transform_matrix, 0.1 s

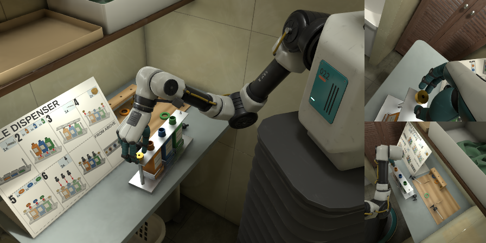R 448 -230 145, -1 1 -100, 75 66 0, 29, tips 15 25 124, 24 69 126, 7 69 126, -10 39 65, -21 39 59. Base. Camera 496 440 808, -20 -75 -63, -97 26 0
matrix: -0.665 0.747 -0.012 0.448 0.747 0.665 0.013 -0.230 0.018 0.000 -1.000 0.145; gripper: 0.029; thumb: 0.015 0.025 0.124; index: 0.024 0.069 0.126; middle: 0.007 0.069 0.126; ring: -0.010 0.039 0.065; little: -0.021 0.039 0.059
base: 0.000 0.000 0.000

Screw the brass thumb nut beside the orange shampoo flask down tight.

matrix: -0.751 0.661 -0.007 0.448 0.661 0.751 0.002 -0.230 0.007 -0.003 -1.000 0.145; gripper: 0.028; middle: 0.006 0.068 0.126; ring: -0.010 0.040 0.065
